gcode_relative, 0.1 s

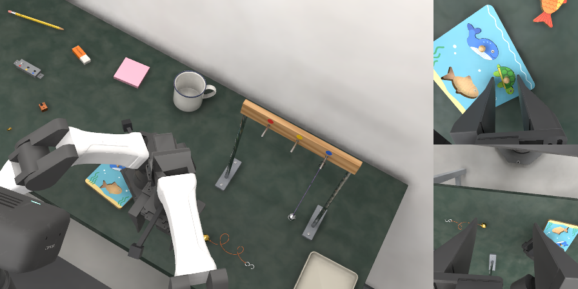R 260 -87 1022, 0 -2 -100, 0 100 -2, 75. L 444 82 824, 8 14 -99, 85 -53 -1, 30. Camera -175 -299 2251, 49 15 -86, 49 -86 13

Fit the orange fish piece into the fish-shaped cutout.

T2 G91 G1 X0.1 Y-0.3 Z3.2 A-0.2 B-0.2 C1.5 S30.3
